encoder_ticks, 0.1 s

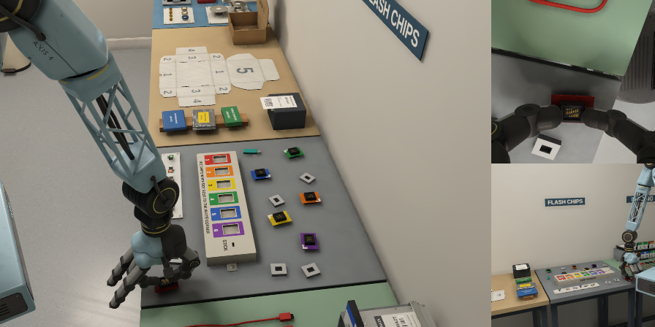R joints 33 26 20 143 -34 15 -150, 433 -100 23, 0 0 -100, -98 20 0, 22, tips 0 -25 158, 30 114 166, 0 21 160, -30 114 166. Torso joints 512. Camera 258 -768 899, 39 68 -62, 87 -49 1
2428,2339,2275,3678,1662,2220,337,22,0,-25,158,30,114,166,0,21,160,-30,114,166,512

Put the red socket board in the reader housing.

2450,2316,2325,3667,1698,2260,324,7,0,-22,157,30,111,168,0,16,159,-30,111,168,512
